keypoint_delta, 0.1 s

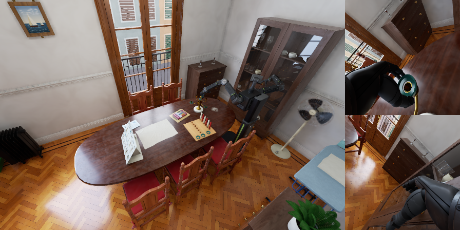R 1538 1154 2127, 0 100 0, -52 0 85, 81, tips 13 -10 103, 18 89 104, 3 90 105, -11 90 102, -24 88 86. L 532 1309 1966, -1 100 -5, 13 -5 -99, 51, tips 13 -8 104, 20 -71 106, 5 -71 105, -9 -36 47, -18 -35 43. Base. Camera 1497, 2 66 75, 100 -3 0

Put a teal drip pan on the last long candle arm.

R500500500500500500500500500 L500504499499501516503500486t501484498i499509500m500508499r500500500l500500500 B500500500
